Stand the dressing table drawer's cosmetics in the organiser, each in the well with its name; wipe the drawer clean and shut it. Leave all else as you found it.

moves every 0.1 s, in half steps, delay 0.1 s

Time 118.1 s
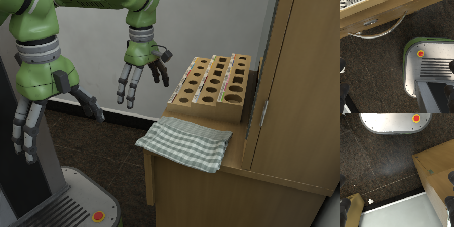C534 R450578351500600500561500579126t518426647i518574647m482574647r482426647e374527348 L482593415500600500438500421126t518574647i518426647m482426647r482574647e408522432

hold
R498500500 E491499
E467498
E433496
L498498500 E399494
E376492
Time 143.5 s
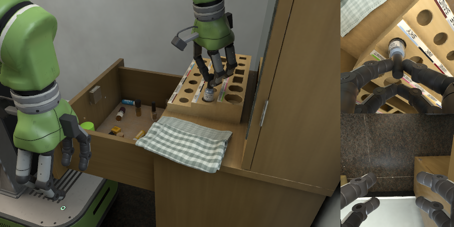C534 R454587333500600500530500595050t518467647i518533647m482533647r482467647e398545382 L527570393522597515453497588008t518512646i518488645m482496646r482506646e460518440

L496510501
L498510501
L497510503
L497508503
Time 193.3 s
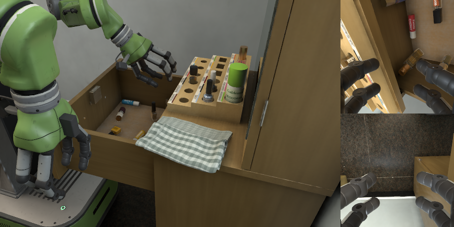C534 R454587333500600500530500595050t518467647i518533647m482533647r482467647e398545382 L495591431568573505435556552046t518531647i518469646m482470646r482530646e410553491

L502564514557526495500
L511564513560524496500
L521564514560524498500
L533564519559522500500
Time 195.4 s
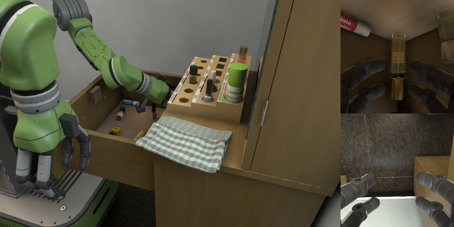C534 R454587333500600500530500595050t518467647i518533647m482533647r482467647e398545382 L510618441575557533459500591027t518521646i518479646m482479646r482521646e419558479

Lt500489497i500515495m500514495r500486495
L501498502500502500500t500499500i500502500m500502500r500498500
L506502506499506498500t500504502i500495502m500496502r500505502
L512504511501510496500
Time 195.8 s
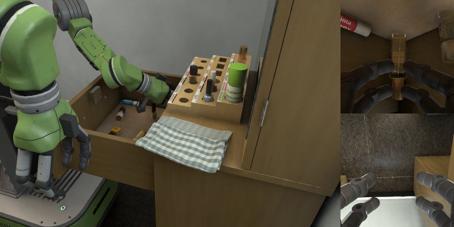C534 R454587333500600500530500595050t518467647i518533647m482533647r482467647e398545382 L511618441575557533460500592014t518516645i518487644m482486644r482514644e419558479

L517508515501510496500m500495502r500505502
L519508515499508498500
L518506511
L515504508
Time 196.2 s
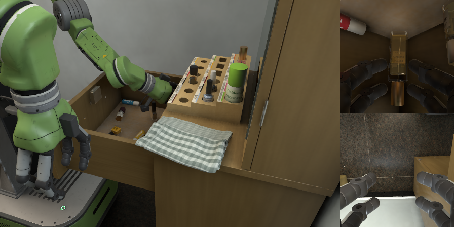C534 R454587333500600500530500595050t518467647i518533647m482533647r482467647e398545382 L515619444578556528466501594026t518521647i518479647m482479647r482522647e418559481

L510502505
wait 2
L499500503
hold
Lr500502500
Lt500494500i500505500m500505500r500495500
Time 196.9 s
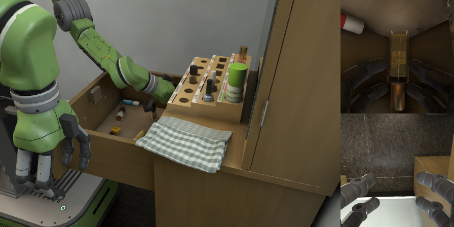C534 R454587333500600500530500595050t518467647i518533647m482533647r482467647e398545382 L516620444578556528466501594027t518521647i518479647m482479647r482520647e419559481

hold
Lt500494500i500505500m500506500
Lt500494500i500505500m500506500r500494500
Lt500494500i500505500m500506500r500494500
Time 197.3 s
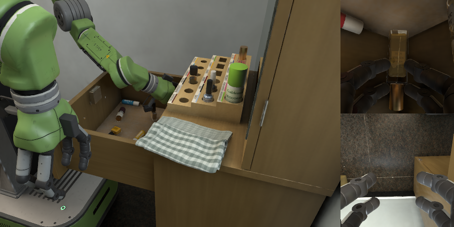C534 R454587333500600500530500595050t518467647i518533647m482533647r482467647e398545382 L516620444578556528466501594015t518515647i518484647m482483647r482517647e419559481

Lt500494500i500505500m500506500r500498500
Lt501494500i500505500m500501499r500499499
Lt501494500i500505500
Li500505500
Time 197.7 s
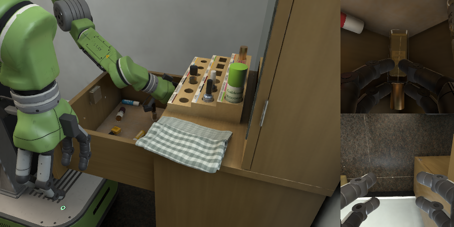C534 R454587333500600500530500595050t518467647i518533647m482533647r482467647e398545382 L516620444578556528466501594002t518507647i518489647m482485648r482517648e419559481

Li500506499r500498499
Lt500497498i500505498m500506498r500493498
Lt500491495i500513493m500515494r500485494
Lt500496498i500504498m500507498r500493498
Li500504498
hold
Lt500497498i500504498
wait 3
L499496503t500498499i500503499
L496492501
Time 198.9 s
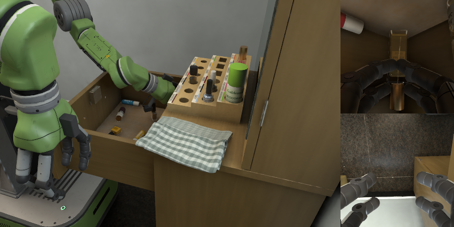C534 R454587333500600500530500595050t518467647i518533647m482533647r482467647e398545382 L516620444578556528466501594000t519505646i518492646m482485647r482517647e419559481

L481490493
L464492486499496498500
L452494480499492498500
L447496477500488500500
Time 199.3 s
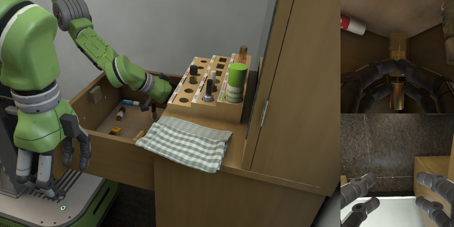C534 R454587333500600500530500595050t518467647i518533647m482533647r482467647e398545382 L513619443578556528465501594000t519505646i518492646m482485647r482517647e417559482

L444498474500482500500
L444498474500478500500
L445498471500472500500
L447500473500468500500
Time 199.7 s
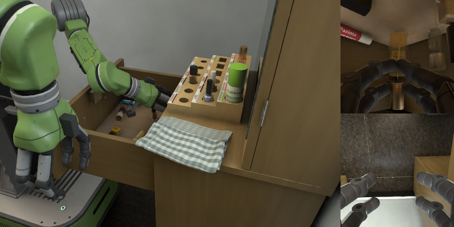C534 R454587333500600500530500595050t518467647i518533647m482533647r482467647e398545382 L500618438574555539453501588000t519505646i518492646m482485647r482517647e418558475

L457500476500470500500
L467502483501474502500
L482504491501484502500
L495506497
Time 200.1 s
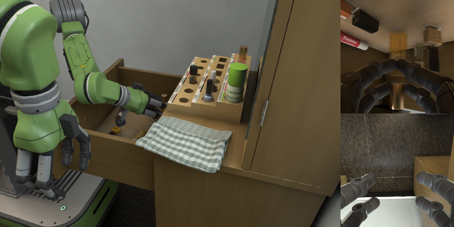C534 R454587332500600500530500595050t518467647i518533647m482533647r482467647e398545382 L492619434566555551438501578000t519505646i518492646m482485647r482517647e420556467

hold
hold
hold
hold
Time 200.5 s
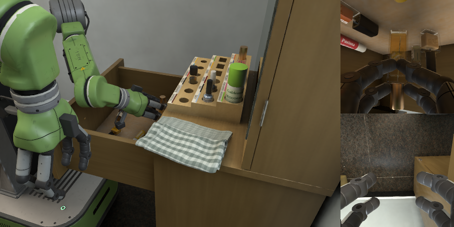C534 R454587333500600500530500595050t518467647i518533647m482533647r482467647e398545382 L491620433564555553436500577000t519505646i518492646m482485647r482517647e421555464

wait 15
Lt500499499i500502499m500506498r500494498
Lt500507501i500494500m500500499r500499499
Lt500517500i500485500m500493499r500506499
Lt500519500i500482500m500490499r500509499
Lm500489500r500510500
Li500494500m500494500r500505500
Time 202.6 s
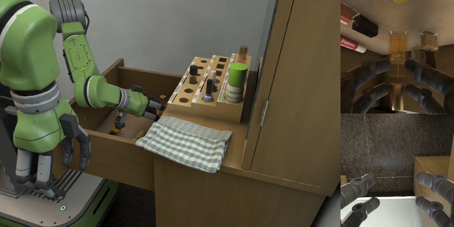C534 R454587333500600500530500595050t518467647i518533647m482533647r482467647e398545382 L491620433564555553436500577023t519520646i518481646m482480646r482521646e421556464

hold
hold
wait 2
L484486490497500499500
L471472480493498498500
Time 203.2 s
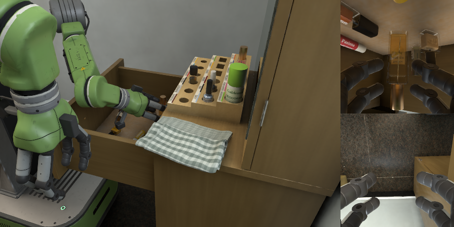C534 R454587333500600500530500595050t518467647i518533647m482533647r482467647e398545382 L491620433564555553436501577035t519526646i518475646m482474646r482526646e421555465

L467464481474490491500
L475464493455480483500
L484470503443474480500
L492476509440470481500
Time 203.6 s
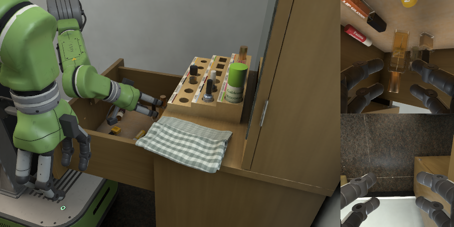C534 R454587332500600500530500595050t518467647i518533647m482533647r482467647e398545382 L485614429564560547432518571035t519526646i518475646m482474646r482526646e417555469

L495482512438470484500
L495486512439470486500
L496488514440468490500
L498490515441466491500
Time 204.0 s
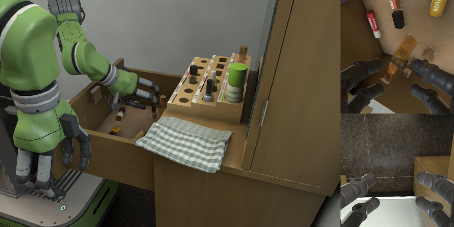C534 R454587333500600500530500595050t518467647i518533647m482533647r482467647e398545382 L484610431564570532424551539035t519526646i518475646m482474646r482526646e413556481

L500492515443466491500
L500494515443466491500
L500496513443464493500
L500498513442462495500
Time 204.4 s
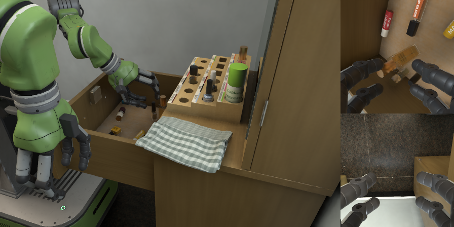C534 R454587333500600500530500595050t518467647i518533647m482533647r482467647e398545382 L484609433562577516423563495035t519526646i518475646m482474646r482526646e409557491

L500498513444460497500
L500498513444460497500
L499498511445458498500
L499500511446458500500
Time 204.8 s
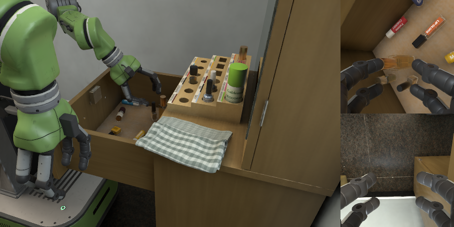C534 R454587333500600500530500595050t518467647i518533647m482533647r482467647e398545382 L484608435562579502433554449035t519526646i518475646m482474646r482526646e404557499

L501500510446458502500
L502502512447458504500
L501500510449462505500
L502502512456466506500
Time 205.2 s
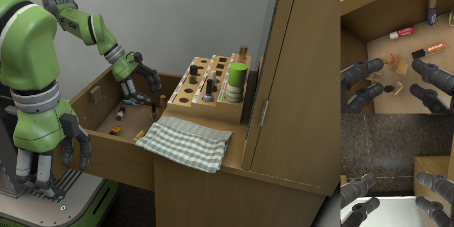C534 R454587333500600500530500595050t518467647i518533647m482533647r482467647e398545382 L485608436562578490453526415035t519526646i518475646m482474646r482526646e400557504

L502502512468474504500
L503502510478482503500
L502500506
hold
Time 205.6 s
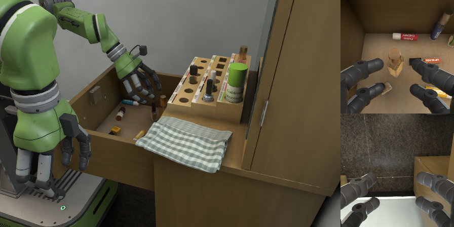C534 R454587333500600500530500595050t518467647i518533647m482533647r482467647e398545382 L485609438562577482471501404035t519526646i518475646m482474646r482526646e396556507

L498500501500500500500
L498500501
Lt500498500i500502500m500502500r500498500
Lt500499500r500497500
Lt500493498i500511497m500512497r500488497
Lt500497500i500503500m500503500r500497500
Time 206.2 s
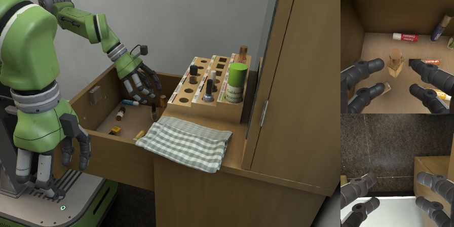C534 R454587333500600500530500595050t518467647i518533647m482533647r482467647e398545382 L485609438562577482472500404032t519524646i518476646m482475646r482524646e396556507

Lt500495499i500508498m500508498r500493498
Lt500501502i500497502m500497502r500503502
L501500502t500497499i500505499m500506499r500495499
L505506503500502500500t500502501i500496502m500496502r500504502
L513512502501506502500i500497501m500497501r500503501
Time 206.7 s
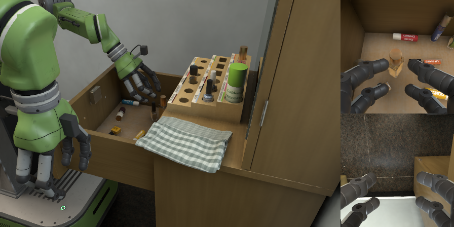C534 R454587333500600500530500595050t518467647i518533647m482533647r482467647e398545382 L486609438562577482472500404023t519520646i518482646m482481646r482518646e396556507

L516516499499506503500
L518518498498506501500
L514520498
L512514498
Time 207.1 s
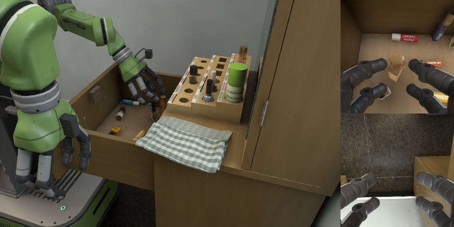C534 R454587333500600500530500595050t518467647i518533647m482533647r482467647e398545382 L489613438560577479468499405026t519522647i518479647m482479647r482521647e397557505

L506508500
hold
L500500500
hold
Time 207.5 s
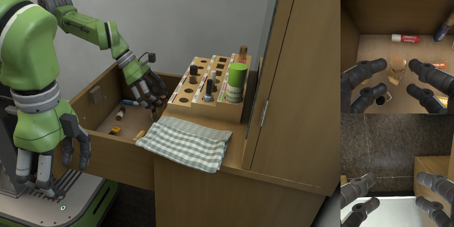C534 R454587333500600500530500595050t518467647i518533647m482533647r482467647e398545382 L491615438560577479468499405027t519522647i518479647m482479647r482521647e397558504

Lt500497500i500503500m500503500r500497500
Lt500495500i500505500m500505500r500495500
Li500505500m500505500r500495500
Lt500495500i500505500m500505500r500495500
Lt500495500i500505500m500505500r500495500
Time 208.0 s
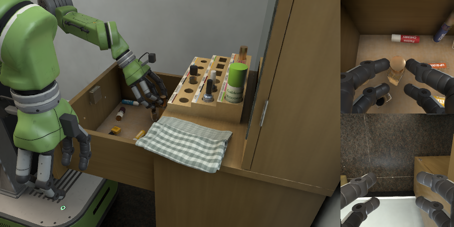C534 R454587333500600500530500595050t518467647i518533647m482533647r482467647e398545382 L491615438560577479468499405018t519517647i518483647m482483647r482517647e397558504

Lt500495500i500501500m500505500r500495500
Lt500501500m500505500r500495500
Lm500505500r500494500
Li500501499m500506500r500494500
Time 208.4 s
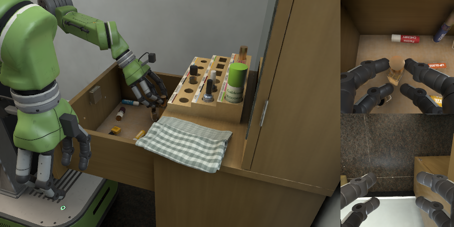C534 R454587333500600500530500595050t518467647i518533647m482533647r482467647e398545382 L491615437560577479468499405017t519516647i518483647m482489647r482511647e397558504

Lm500506500r500494500
Lt500498499i500503499m500502499r500498499
Lt500490496i500513495m500510494r500489494
Lt500484493i500523490m500520488r500480488
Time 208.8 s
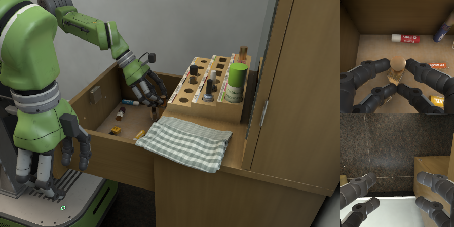C534 R454587333500600500530500595050t518467647i518533647m482533647r482467647e398545382 L491615438560577479468499405016t519516647i518484647m482493647r482507647e397558504

Lt500480491i500528486m500525485r500475485
hold
hold
L500476500
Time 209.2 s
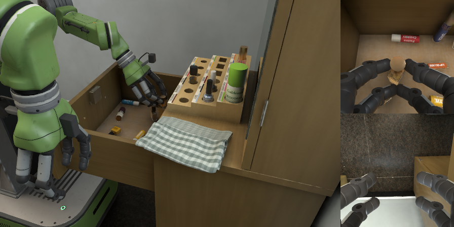C534 R454587333500600500530500595050t518467647i518533647m482533647r482467647e398545382 L491615438560577479468499405012t519514646i518486646m482495645r482505645e397558504

L504448499503502501500
L510418499509508503500
L516400499516514505500
L524386497524522509500
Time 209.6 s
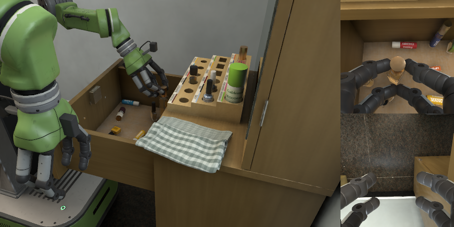C534 R454587333500600500530500595050t518467647i518533647m482533647r482467647e398545382 L492603437558579480464503407012t519514646i518486646m482495645r482505645e398557503

L529384497531530511500
L534386500534534514500
L536390501535536516500
L542388501532538515500
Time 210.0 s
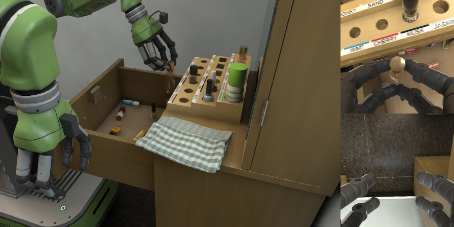C534 R454587333500600500530500595050t518467647i518533647m482533647r482467647e398545382 L498581437548587486445517418012t519514646i518486646m482495645r482505645e409551493

L549390501526540515500
L559400500514538512500
L571410499501538510500
L586432492483538507500
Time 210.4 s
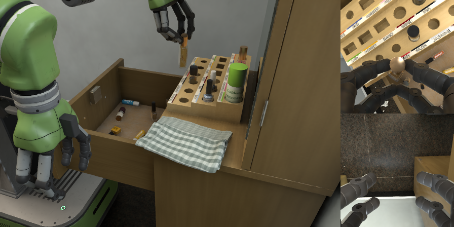C534 R454587333500600500530500595050t518467647i518533647m482533647r482467647e398545382 L509560437536593488423522440012t519514646i518486646m482495645r482505645e427539482

L598452486466540506500
L605478482456540506500
L607494479452538500500
L602508478458528499500
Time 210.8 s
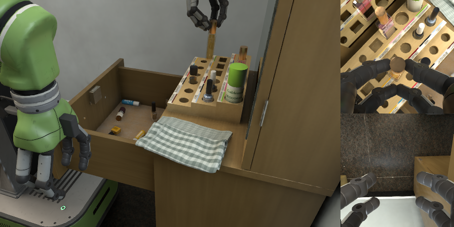C534 R454587333500600500530500595050t518467647i518533647m482533647r482467647e398545382 L529552432523588458408506461012t519514646i518486646m482495645r482505645e446530480

L590514480465520496500
L566514483478512496500
L543512489
L519508494
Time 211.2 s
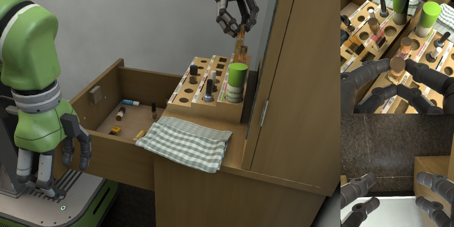C534 R454587333500600500530500595050t518467647i518533647m482533647r482467647e398545382 L547554428516577439403499474012t519514646i518486646m482495645r482505645e464526482

hold
hold
L498498501497500499500
hold
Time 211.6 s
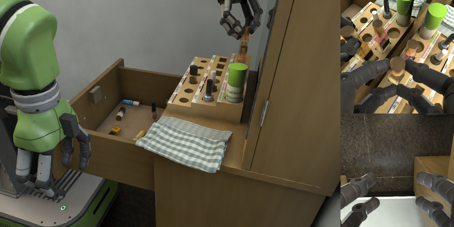C534 R454587333500600500530500595050t518467647i518533647m482533647r482467647e398545382 L547555427517577438404500474012t519514646i518486646m482495645r482505645e464526482

hold
hold
hold
hold
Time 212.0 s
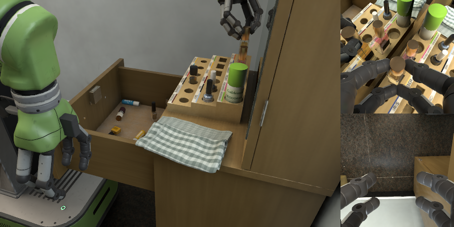C534 R454587333500600500530500595050t518467647i518533647m482533647r482467647e398545382 L548555427517576438403500474012t519514646i518486646m482495645r482505645e464526482

L498500501
L498504501
L498508501
L498508501
L498510501
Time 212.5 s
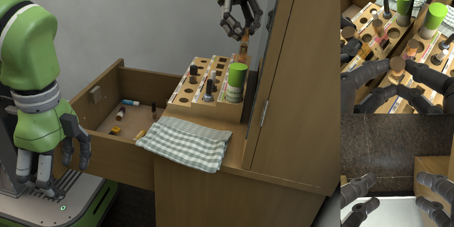C534 R454587333500600500530500595050t518467647i518533647m482533647r482467647e398545382 L548556427517576438403500474012t519514646i518486646m482495645r482505645e464527482

L498510501
L498510501
L498510501
L498510501
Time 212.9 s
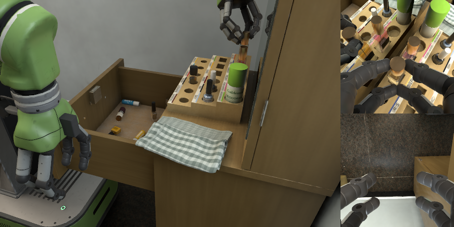C534 R454587333500600500530500595050t518467647i518533647m482533647r482467647e398545382 L548558427517576438403500474012t519514646i518486646m482495645r482505645e464528482

L497510499
L497510499
L498510501
hold
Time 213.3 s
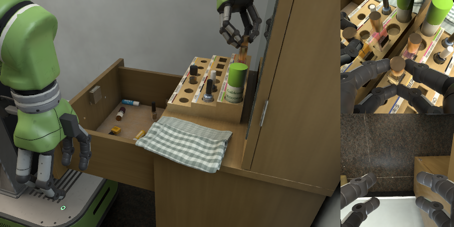C534 R454587333500600500530500595050t518467647i518533647m482533647r482467647e398545382 L548561426517576438403500474012t519514646i518486646m482495645r482505645e463529482

hold
L498498501
hold
L498500501t500484493i500525488m500521488r500479488
Lt500493497i500512495m500510495r500490495
Lt500501500i500500501m500500501r500500501
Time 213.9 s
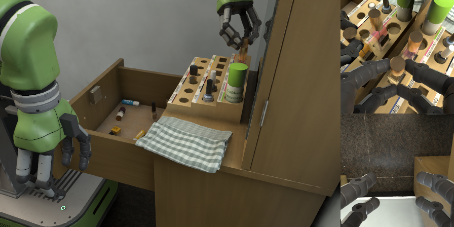C534 R454587333500600500530500595050t518467647i518533647m482533647r482467647e398545382 L548562426517576438403500474013t519515646i518486646m482494645r482505645e463529482

Li500499500m500499500r500501500
Lt500501500i500498500m500499500r500501500
Lt500502500i500498499m500498499r500502499
Lt500504499i500497499m500497499r500503499
Lt500506500i500494500m500489500r500512500
Lt500504500i500496500m500489501r500512501
Lt500501500i500498500m500491501r500510501
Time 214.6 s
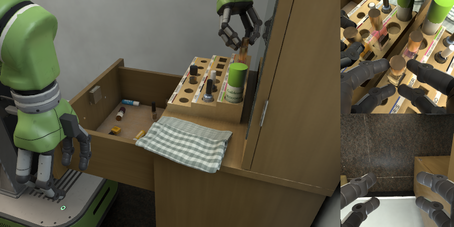C534 R454587333500600500530500595050t518467647i518533647m482533647r482467647e398545382 L548562426517576438403500474023t519520646i518481646m482489645r482510645e463529482

Lt500499501m500495501
Li500501501
hold
hold
hold
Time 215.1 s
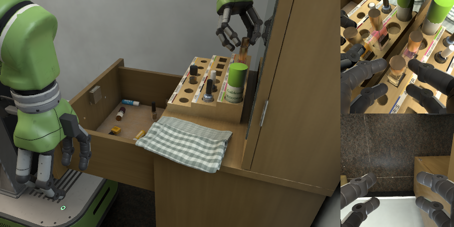C534 R454587333500600500530500595050t518467647i518533647m482533647r482467647e398545382 L548562426517576438403500474025t519520647i518479647m482480647r482520646e463529482

L494482514
L486470530501502497500
L464480545504520486500
L442500548506538473500
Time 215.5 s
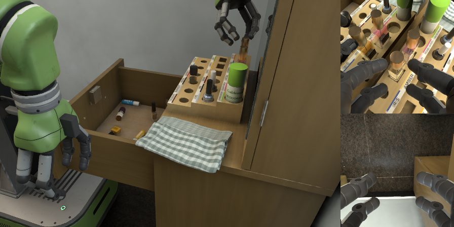C534 R454587333500600500530500595050t518467647i518533647m482533647r482467647e398545382 L546558430517577438403502475025t519520647i518480647m482480647r482520646e462529483

L434510542508548464500
L434514529509552462500
L438518522511554463500
L438522515511556463500
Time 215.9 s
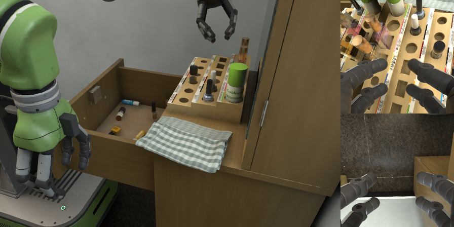C534 R454587333500600500530500595050t518467647i518533647m482533647r482467647e398545382 L533561438516576437404527509025t519520647i518480647m482480647r482520646e452536488

L437524512511556463500
L433528508513554462500
L432532503514554464500
L430536497516554465500
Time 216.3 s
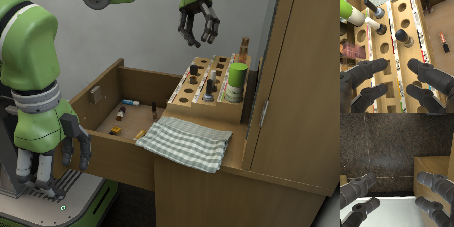C534 R454587333500600500530500595050t518467647i518533647m482533647r482467647e398545382 L520566440513578439425549545025t519520647i518480647m482480647r482520646e441543489

L431540493518554465500
L433544488519554467500
L436548484519554469500
L442550483521554468500
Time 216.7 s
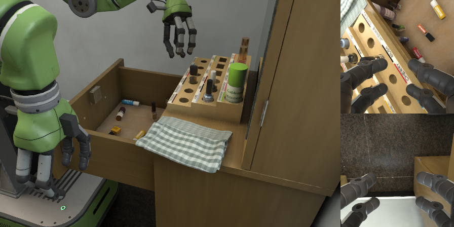C534 R454587333500600500530500595050t518467647i518533647m482533647r482467647e398545382 L506575438511582444462555574025t519520647i518480647m482480647r482520646e430550489

L450550480522554470500
L455548478523554472500
L464548478523554472500
L468546479523556472500
